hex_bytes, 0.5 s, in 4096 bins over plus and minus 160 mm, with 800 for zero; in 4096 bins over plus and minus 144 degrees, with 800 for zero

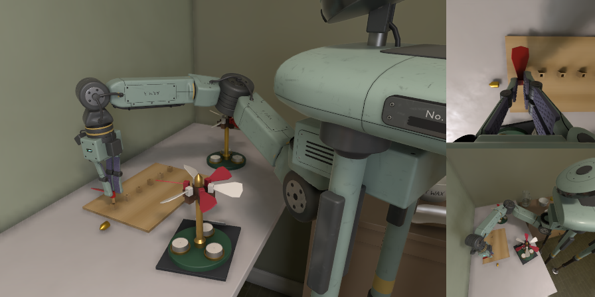R -285 430 757, 6 100 -1, 46 -2 89, 11. Base. Camera 1362, 0 39 92, 100 -1 0

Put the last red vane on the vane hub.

7F880F774800800800F3A800800800
